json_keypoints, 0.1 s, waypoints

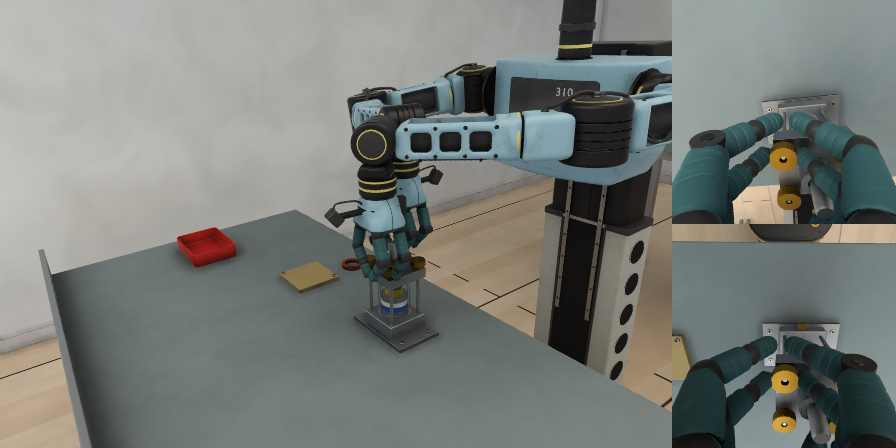R 473 -34 145, 0 0 -100, -1 100 0, 5, tips 19 -13 129, 19 8 127, -19 19 131, -19 -17 130. L 572 24 144, 0 1 -100, -12 -99 -1, 4, tips 19 12 128, 19 -9 127, -19 -18 131, -19 17 130. Base. Camera 1025 622 530, -49 -79 -37, -83 55 -6
{"right": {"points": [473.7, -33.8, 265.0, 473.5, -46.2, 145.0, 473.3, -21.2, 145.0], "thumb": [18.6, -13.0, 128.6], "index": [18.6, 8.2, 127.4], "middle": [-18.6, 18.7, 130.6], "ring": [-18.6, -17.2, 130.5]}, "left": {"points": [571.5, 22.9, 263.7, 570.3, 11.9, 143.7, 573.3, 35.7, 143.8], "thumb": [18.8, 11.7, 128.5], "index": [18.6, -8.5, 126.9], "middle": [-18.6, -18.3, 130.7], "ring": [-18.6, 17.5, 130.5]}, "base": [0.0, 0.0, 0.000]}

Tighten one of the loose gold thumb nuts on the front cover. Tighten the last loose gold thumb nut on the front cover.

{"right": {"points": [482.5, -48.5, 265.1, 500.2, -62.3, 145.0, 463.7, -34.4, 145.2], "thumb": [18.6, -20.7, 131.1], "index": [18.6, 20.9, 130.9], "middle": [-18.6, 20.7, 131.4], "ring": [-18.6, -22.0, 131.0]}, "left": {"points": [566.0, 41.1, 264.8, 583.3, 26.5, 144.8, 549.3, 56.5, 144.9], "thumb": [18.8, 20.4, 131.0], "index": [18.6, -20.8, 130.7], "middle": [-18.6, -20.8, 130.7], "ring": [-18.6, 20.6, 130.5]}, "base": [0.2, 0.1, 0.000]}
